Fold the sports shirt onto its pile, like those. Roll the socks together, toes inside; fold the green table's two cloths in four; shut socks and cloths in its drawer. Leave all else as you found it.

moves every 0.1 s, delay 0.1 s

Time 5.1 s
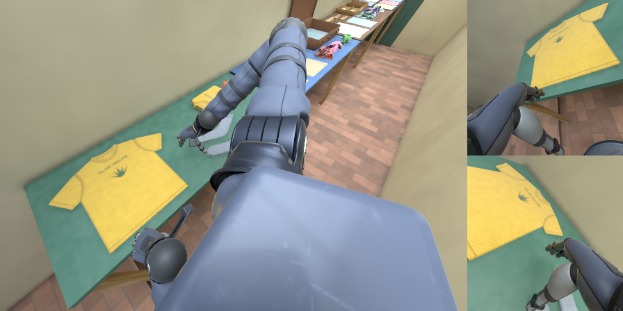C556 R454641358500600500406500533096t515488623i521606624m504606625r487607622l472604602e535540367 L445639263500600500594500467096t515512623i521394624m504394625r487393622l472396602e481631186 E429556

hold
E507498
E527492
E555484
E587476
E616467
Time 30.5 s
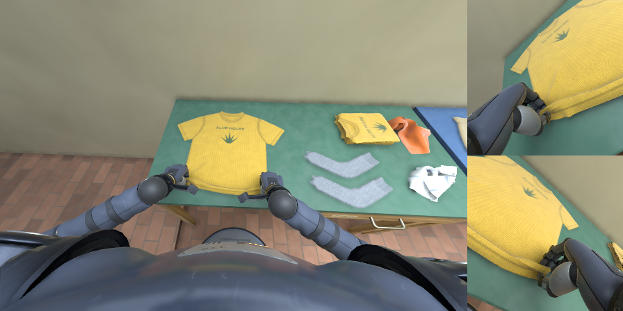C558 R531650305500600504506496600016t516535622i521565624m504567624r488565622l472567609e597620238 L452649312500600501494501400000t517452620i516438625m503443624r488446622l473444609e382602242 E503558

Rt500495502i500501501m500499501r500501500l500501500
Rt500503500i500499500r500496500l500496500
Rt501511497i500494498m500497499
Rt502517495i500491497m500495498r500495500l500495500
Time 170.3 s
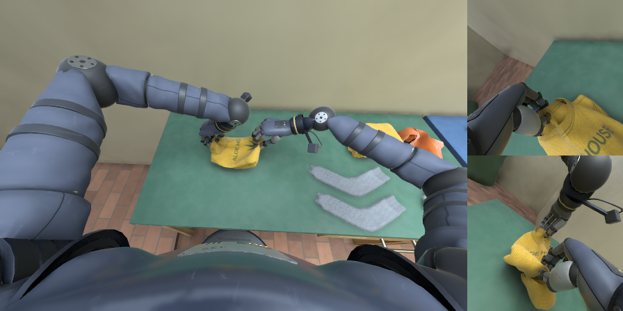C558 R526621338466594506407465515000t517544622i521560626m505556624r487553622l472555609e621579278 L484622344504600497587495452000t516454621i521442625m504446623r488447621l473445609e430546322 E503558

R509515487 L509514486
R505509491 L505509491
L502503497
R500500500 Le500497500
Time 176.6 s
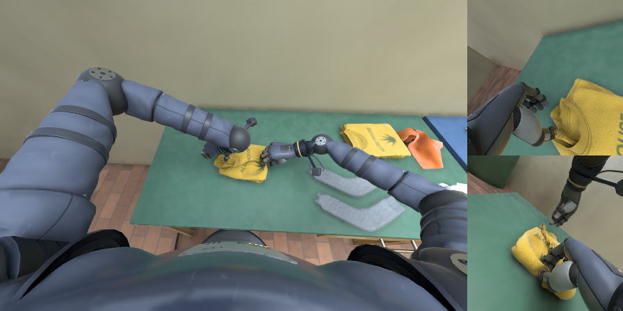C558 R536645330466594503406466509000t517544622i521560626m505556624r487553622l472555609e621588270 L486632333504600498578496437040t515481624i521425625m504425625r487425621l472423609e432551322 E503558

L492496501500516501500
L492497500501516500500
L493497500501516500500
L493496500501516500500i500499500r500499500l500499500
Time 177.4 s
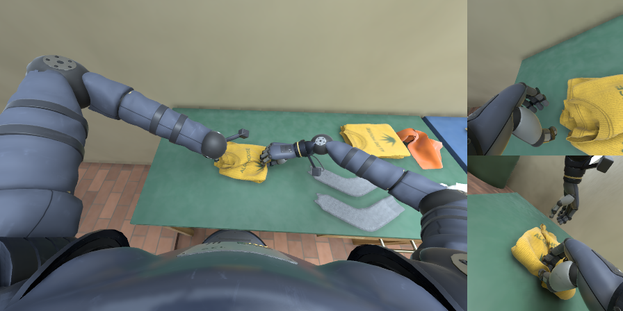C558 R536646330466594503406466509000t517544622i521560626m505556624r487553622l472555609e621587270 L480630334502600499540498409042t515482624i521424625m504424625r487424621l472422609e419544319 E503558

L493496500501516500500e482491492
L492496501501516500500t500501500r500499500e482490491
L492497500500516500500e477496489
L492496500500515500500e473502487
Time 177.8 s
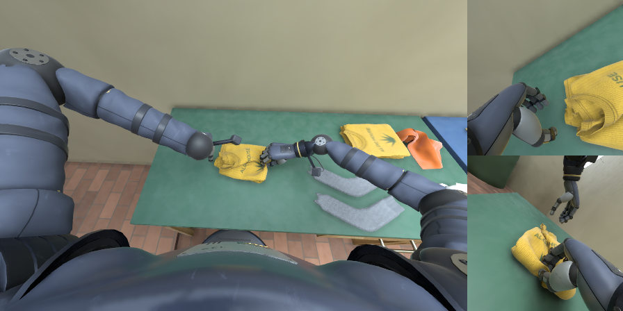C558 R536646330466594503406466509000t517544622i521560626m505556624r487553622l472555609e621587270 L477628334500600499517499402044t515482624i521424625m504424625r487424621l472421609e411539316 E503558

L492497500501515500500e473506486
L494497500501516500500e476505486
L497499499500517500500e479503487
L499500499500517500500e480507487
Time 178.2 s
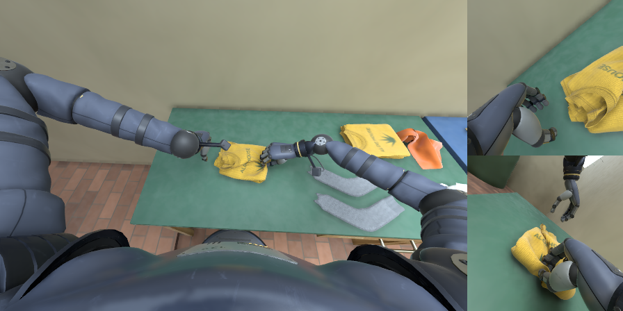C558 R536646330466594503406466509000t517544622i521560626m505556624r487553622l472555609e621587270 L474627334500600500494500400044t515483624i521424625m504424625r487423621l472421609e401541310 E503558

L500500500500516500500
L500500500500516500500e484503489
L500500499500516499500e484504488
L500500499500517499500e486505488
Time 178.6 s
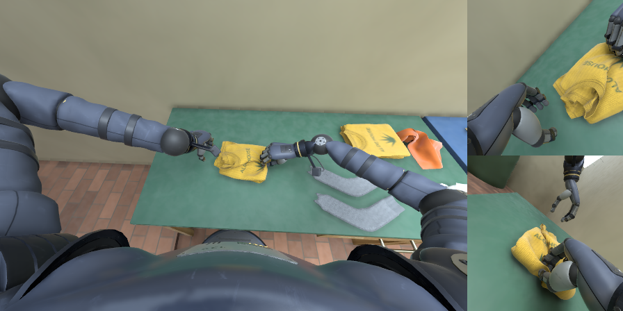C558 R536646330466594503406466509000t517544622i521560626m505556624r487553622l472555609e621587270 L474627334499600500470500405044t515483624i521424625m504424625r487423621l472421609e394542305 E503558

L500499499500517500500
L500499499500516500500
L500499499500516499500e490499491
L499500499500517499500e491502491
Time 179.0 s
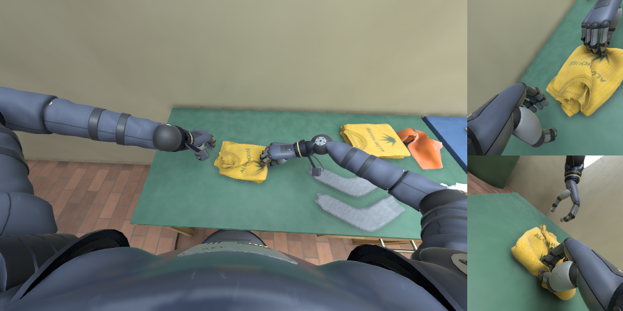C558 R536646330466594503406466509000t517544622i521560626m505556624r487553622l472555609e621587270 L474627333500600500447500415044t515483624i521424625m504424625r487423621l472421609e389542301 E503558

L499500499500517500500e493502493
L500500499500517500500e495500495
L500500500500516500500e498499497
L500500500500513500500
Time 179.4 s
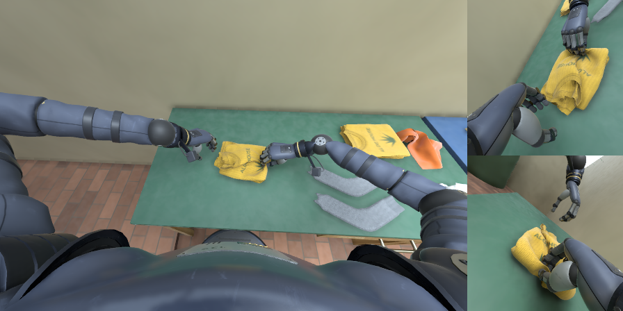C558 R536646330466594503406466509000t517544622i521560626m505556624r487553622l472555609e621587270 L474627333500600500427500431044t515483624i521424625m504424625r487423621l472421609e386543298 E503558

hold
hold
hold
R501500500t501513495
Rt500508497i499491497m500499499r500502500l500502500
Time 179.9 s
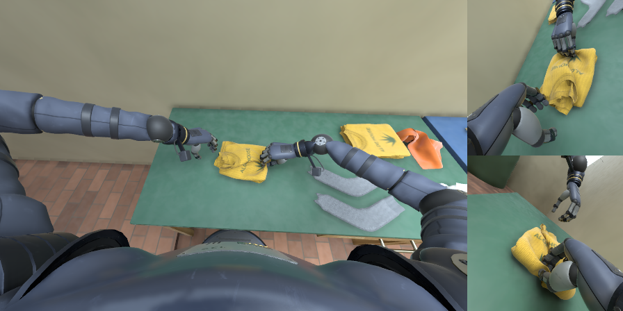C558 R536646330466594503406466509000t517544622i521560626m505556624r487553622l472555609e621587270 L474627333500600500420500440044t515483624i521424625m504424625r487423621l472421609e386541298 E503558

R502501500t499496501i500497499m499503501r500507500l500506500
R502501500t498489502i500501499m499506501r500509500
R502500500t498483502i500507499m500510501r500509500l500509500
R502500500t499488502i500504500m500504501r500505500l500506500
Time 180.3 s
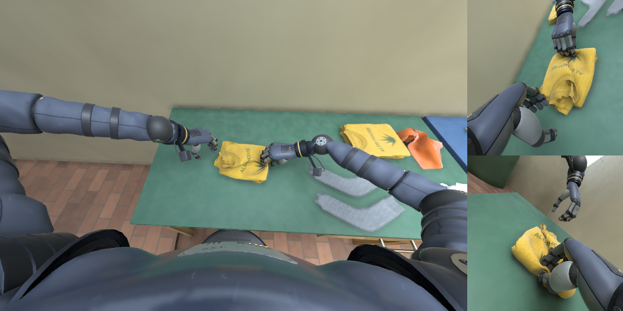C558 R537646330466594503406466509005t516539623i521559625m504559625r487558622l472559609e621587270 L474627333500600500420500440044t515483624i521424625m504424625r487423621l472421609e386541298 E503558

R502500500t500488500i500510500m500509500r500510500l500511500
R502501499t500496500i500503500m500503500r500505500l500506500
Rt500492500i500509500m500510500r500510500l500510500
R502499500t500498500i500503500m500503500r500503500l500504500 L500500499
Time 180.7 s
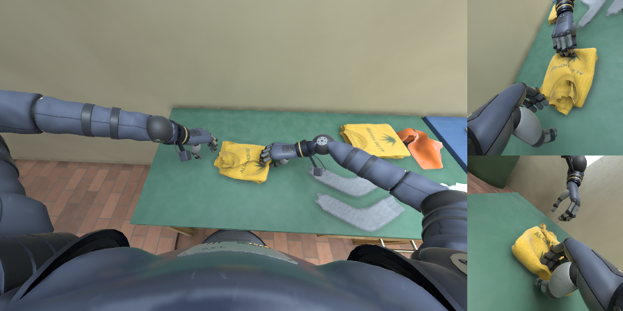C558 R538646330466594503406466509028t515525624i521568625m504568625r487568622l472570610e622587269 L474627333500600500420500440044t515483624i521424625m504424625r487423621l472421609e386541298 E503558

R502493500t500494500i500506500m500506500r500506500l500506500 L501499494501497499500
R503487500t500497500 L502499490502494498500
R503484499t500496500i500504500m500504500r500504500l500504500 L502499488502492498500
R503483499t500497500i500503500m500503500r500503500l500503500 L502499487501492499500
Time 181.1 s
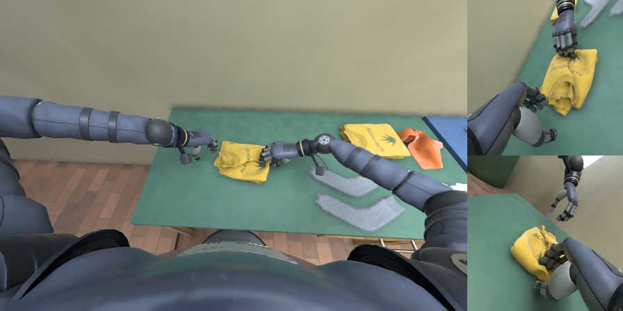C558 R538643330466594503406466509039t515520624i521574625m504574625r487574622l472576610e623586269 L474627331501600501423501436044t515483624i521424625m504424625r487423621l472421609e384544296 E503558

R502483500 L503499487501492499500
R502484502500501500500 L504499488502493498500
R500488505498506499500 L504499489502494498500
R497493508497512497500 L505500490501495499500
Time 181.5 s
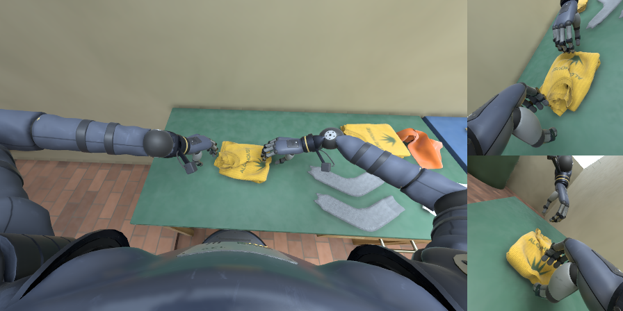C558 R540636330466594504406466509045t515517624i521577625m504577625r487577622l472579610e625583268 L475626325503600504431505428044t515483624i521424625m504424625r487423621l472421609e382550294 E503558

R495495510497514495500 L506500490501496500500
R496495511497515495500 L506500490501497500500
R496494512497515496500e501487509 L506500491501496499500
R496494511497515496500e500488509 L506500490501496499500
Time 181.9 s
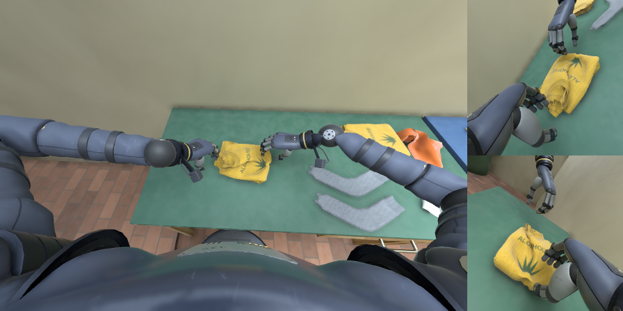C558 R538634335473596505408472528045t515517624i521577625m504577625r487577622l472579610e626579270 L478626321504600505436507424044t515483624i521424625m504424625r487423621l472421609e383554295 E503558

R495494511497515495500 L506501490501496499500
R495495510497515495500 L506500490501496499500
R495495511497515496500 L505500490501496500500
R495495511497515496500 L506500490501497500500
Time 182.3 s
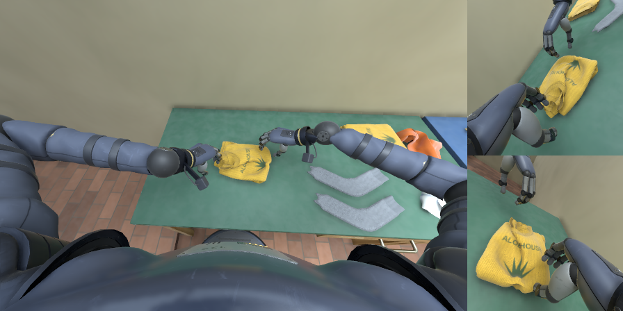C558 R537632340481598506415480549045t515517624i521577625m504577625r487577622l472579610e625576274 L480626317505600507441509420044t515483624i521424625m504424625r487423621l472421609e385558297 E503558

R495494512497515495500 L506501491501497499500
R495494512497515495500 L506500490501496499500
R495494511497515496500 L506500490501496499500
R496495511497516496500 L506500491501496499500
